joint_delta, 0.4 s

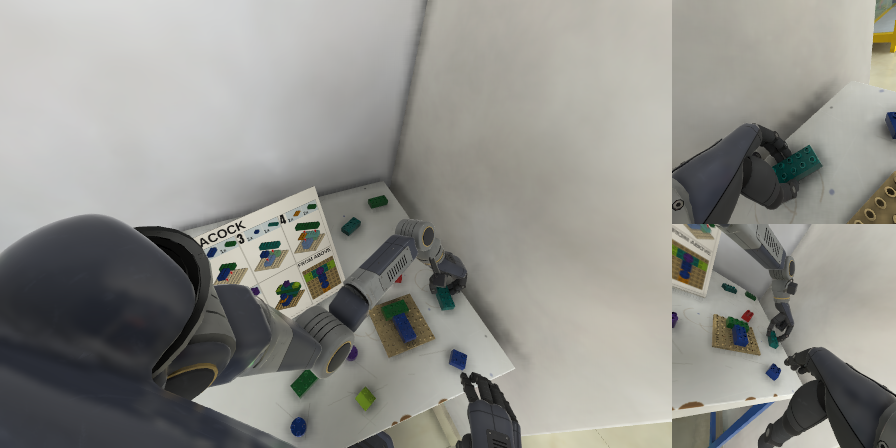R joints 8 -55 -5 125 45 -22 -59, 281 -130 78, 33 10 -94, 90 27 34, 96, tips 15 -12 123, 21 106 124, 4 106 125, -13 107 122, -28 104 102. L joints -24 32 16 58 22 -67 -45, 544 -17 21, -11 -8 -99, -63 78 1, 31, tips 16 -23 124, 24 -69 125, 6 -68 125, -10 -40 66, -22 -39 60. Torso joints 654. Base. Head 33 50. Camera 97 41 711, 54 35 -77, 54 -84 0

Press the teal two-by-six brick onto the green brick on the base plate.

Rt500500500 L500499500501500501500494t500494499i500503500m500505499r499500500l500500500 B500500500
